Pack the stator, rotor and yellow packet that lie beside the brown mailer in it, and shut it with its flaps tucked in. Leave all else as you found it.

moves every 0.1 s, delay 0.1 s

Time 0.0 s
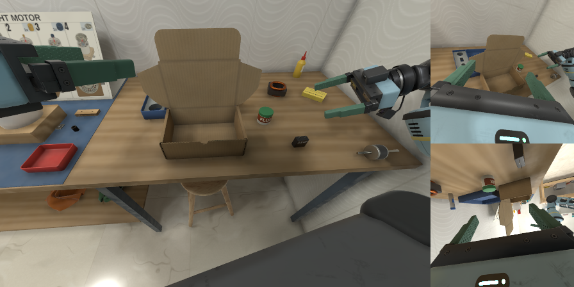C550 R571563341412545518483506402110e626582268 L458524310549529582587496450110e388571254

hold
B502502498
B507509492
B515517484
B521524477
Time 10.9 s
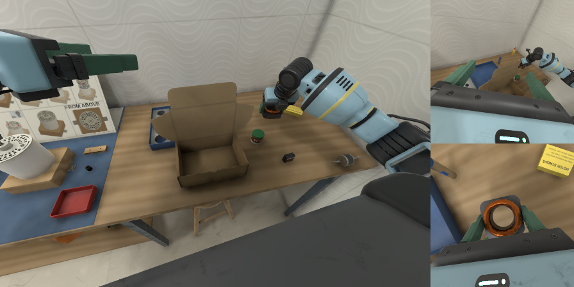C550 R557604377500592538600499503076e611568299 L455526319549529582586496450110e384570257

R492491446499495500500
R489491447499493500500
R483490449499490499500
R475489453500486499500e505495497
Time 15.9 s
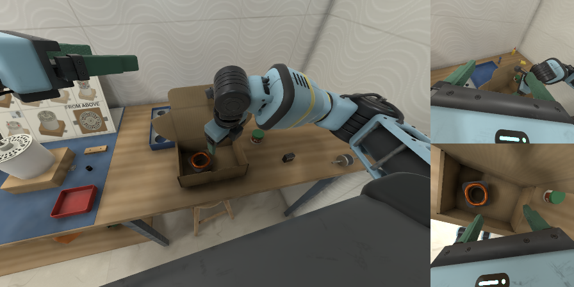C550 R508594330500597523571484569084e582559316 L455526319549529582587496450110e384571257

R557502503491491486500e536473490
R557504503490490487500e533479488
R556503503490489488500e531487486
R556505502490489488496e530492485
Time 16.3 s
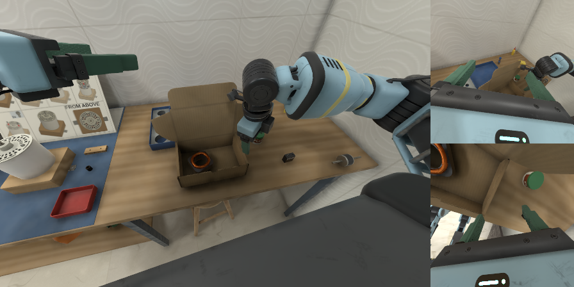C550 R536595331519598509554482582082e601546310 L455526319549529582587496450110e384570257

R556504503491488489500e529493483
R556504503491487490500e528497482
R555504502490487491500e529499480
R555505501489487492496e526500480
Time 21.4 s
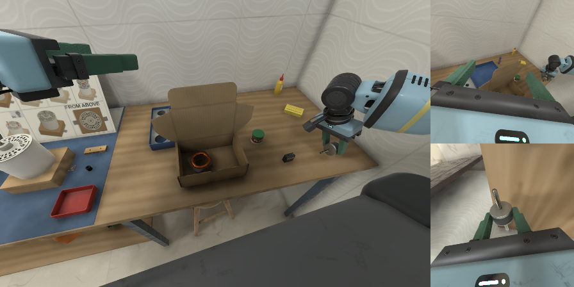C550 R598605332538591487465528589044e632545282 L455526319549529582587496450110e384570257

R450494502500493501500
R450494502502492502500
R450493501504489503500
R449491500505487504500e478496521
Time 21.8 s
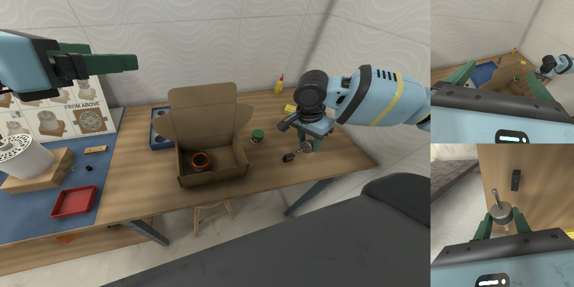C550 R576602333537592493454525585044e623545294 L455526319549529582587496450110e384570257

R449491500506486504500e478494520
R449492501506485505500e475496520
R449493501505484504500e473498520
R449493501505484504500e472498519
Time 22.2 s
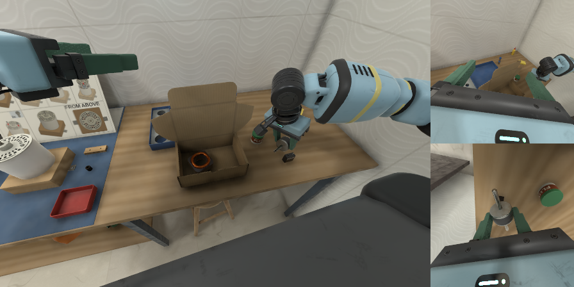C550 R554599333531595508435515575044e613544303 L455526319549529582587496450110e384570257

R449493500505484504500e470498518
R449495498504484504500e468498517
R448497498504484503500e465499517
R448500498503483503500e464500515
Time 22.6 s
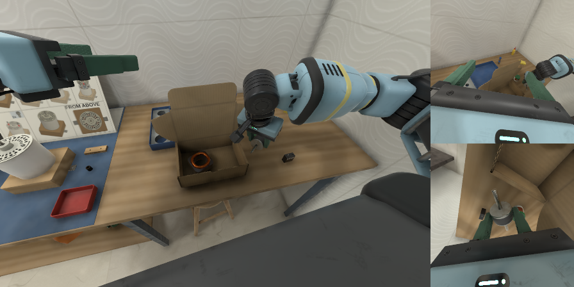C550 R529597333522595523417506555044e595543313 L455526319549529582587496450110e384571257

R449503498503483503500e463502513
R452505498503484503500e465503510
R463506498502489502500e473504507
R477503499501493501500e483502504
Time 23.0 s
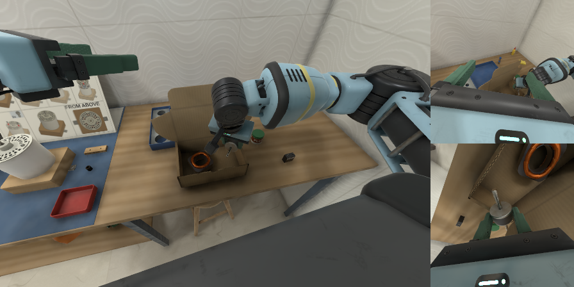C550 R511599332513595530407501537044e583544317 L455526320549529582587496450110e384571257

R490502499e493501502
hold
hold
hold
R501503500501500500500
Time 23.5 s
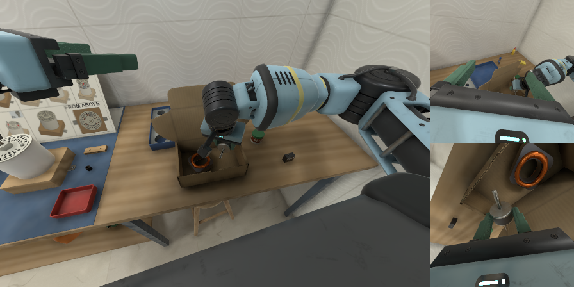C550 R507600332511595530405501533044e578544318 L455526319549529582587496450110e384570257

R501509500
R501518501
R500524503
R499527504500499500500
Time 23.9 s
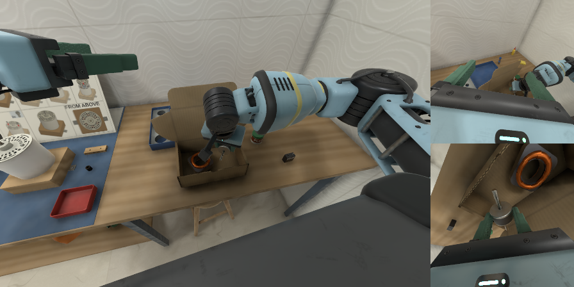C550 R507604332511594531405500533044e579547318 L455526319549529582587496450110e384570257

R499528504
R499525503
R500522502
R500517502
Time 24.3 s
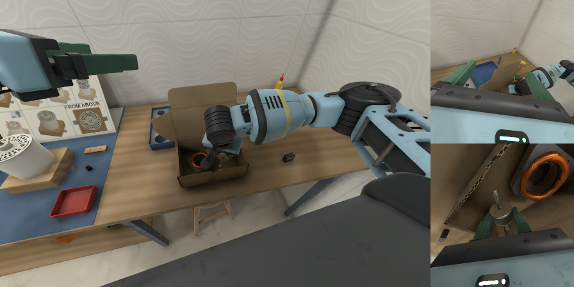C550 R507617334511594531405500532044e578554318 L455526319549529582587496450110e384570257

R500512501
R500507500
R500509500500500500511
hold
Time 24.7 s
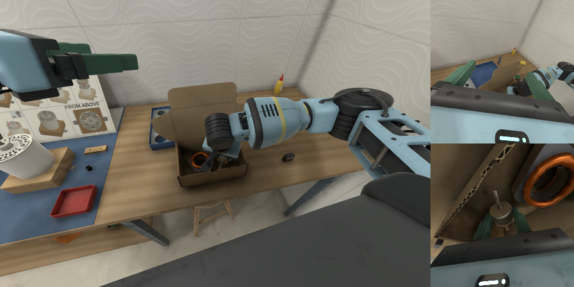C550 R507621335511594532405500532044e577556318 L455526319549529582587496450110e384570258

hold
hold
hold
hold
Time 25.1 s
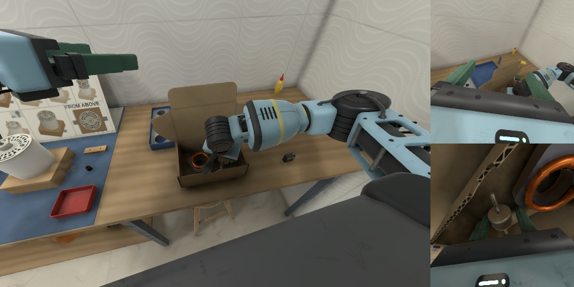C550 R507623335511594531405500532055e577557317 L455526319549529582587496450110e384570257

hold
hold
R500494500
R500487500
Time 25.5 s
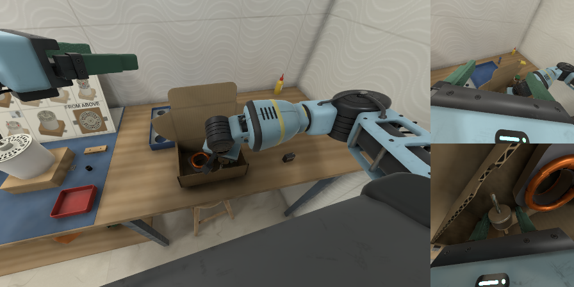C550 R507623334511594531405500532055e577557317 L455526319549529582587496450110e384570257

R500475500e502484502
R501465499e503479502
R502458500e505477501
R508459501
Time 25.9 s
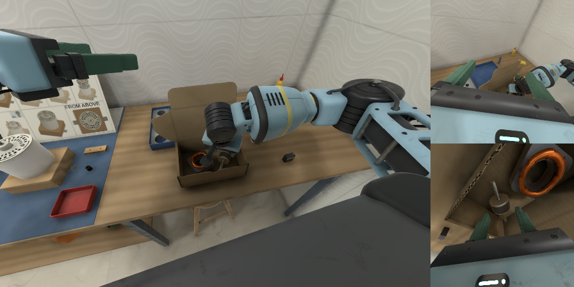C550 R507608335511594532405500532055e579549318 L455526319549529582587496450110e384570257

R524469504499501500500
R542482507
R551492509
R552498510
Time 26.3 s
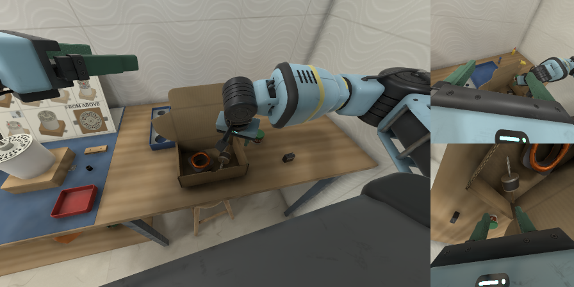C550 R520599337511595531405500533055e589545316 L455526319549529582587496450110e384571257

R551501512e547497477
R551502514501501500509e543497475
R550503518e537499475
R548504522501501499517
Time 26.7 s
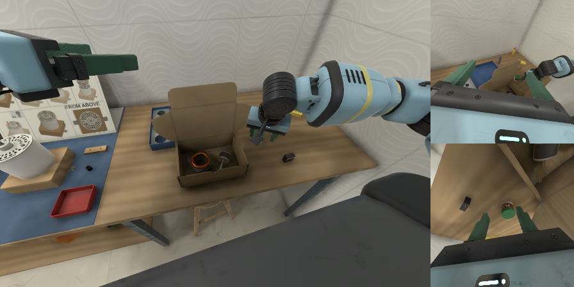C550 R545600343511594531406500533064e613544303 L455526319549529582587496450110e384570257

R544504529501501499500 L500500500
R540504534502502499510
R536504538502503499500
R534505541502503499510
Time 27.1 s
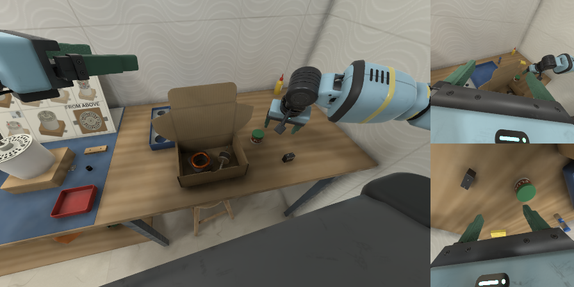C550 R561601355513594533406501535086e619544297 L455526319549529582587496450110e384571257

R533505542503503499500
R533505542504503499511e498499502
R533505542504503499500
R532504543504504499503
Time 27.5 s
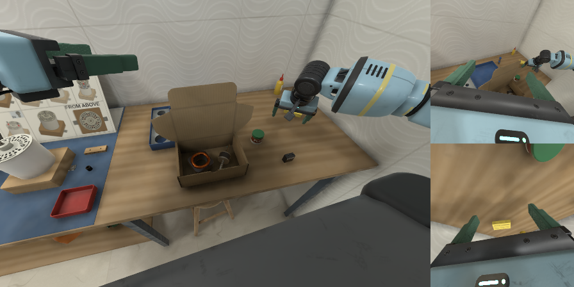C550 R575604373516592535408500540107e620545297 L455526319549529582587496450110e384570257

R532504542504505498500
R533504542505506497500
R533503543506507497500
R532503541506507497500
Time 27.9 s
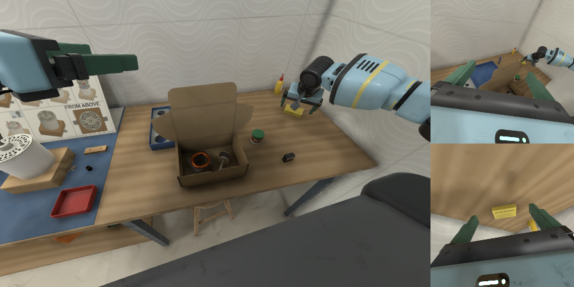C550 R592606393522589540412501548110e613547302 L455526319549529582587496450110e384570257

R523502531505505498500
R513501519503503499500
R506500509502502499500
hold
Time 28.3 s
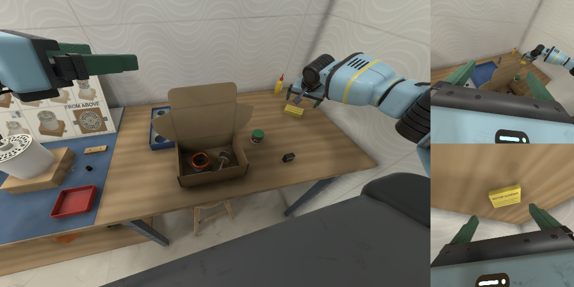C550 R599606402526587542415500552110e608548306 L455526319549529582587496450110e384570257

hold
hold
R499504503
R499510505
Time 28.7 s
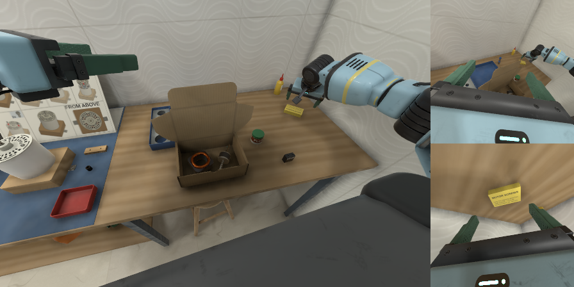C550 R599606403527586543415500553110e608549306 L455526319549529582587496450110e384570257

R500519509
R501525512500499500496e483509509
R501525511
R502521509501500500495
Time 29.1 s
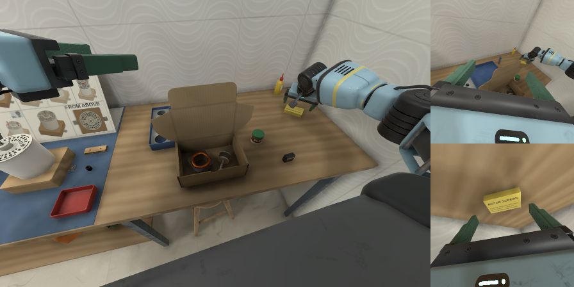C550 R599615407526587542415501552106e603552309 L455526319549529582587496450110e384570257

R503520507501500500496
R504518506500500500496
R502513504
R501507503
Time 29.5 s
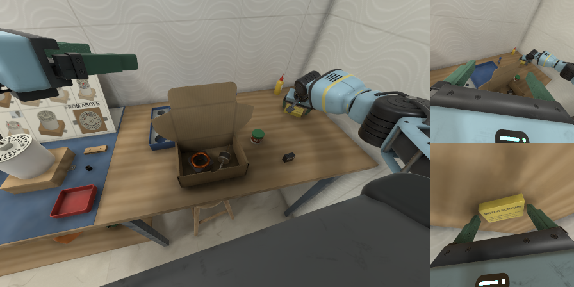C550 R601623410526587542415500552101e596556311 L455526319549529582587496450110e384570258

R501503501
hold
hold
R500500500500500500495
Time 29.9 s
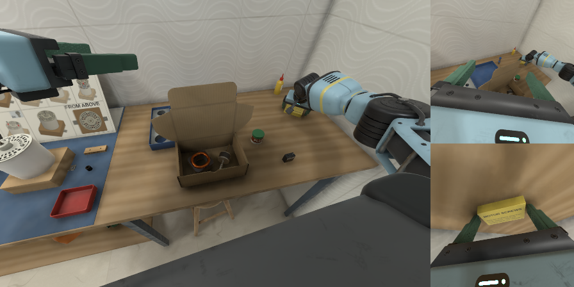C550 R601624410526587543415500552101e594558312 L455526319549529582587496450110e384570258

hold
R500500500500500500495
R500500500500500500495
R500500500500500500495
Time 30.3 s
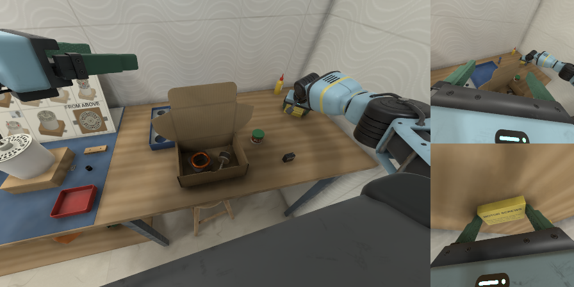C550 R601624410526587543415500552091e594558312 L455526319549529582587496450110e384570257

R500500500500500500495
R500500500500500500495
R500500500500500500495
hold
hold
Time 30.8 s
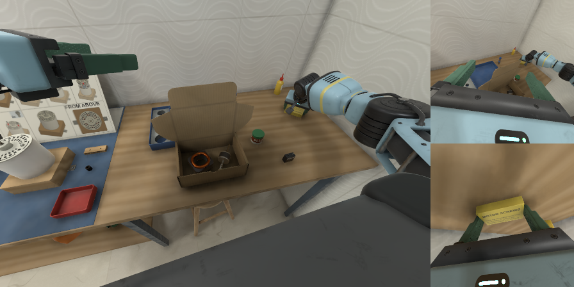C550 R601624410526587543415500552084e594558312 L455526319549529582587496450110e384570257

R500500500500500500495
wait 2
R500494500
R499487499500499500500
R495474495500497500500
R490466489499494500500
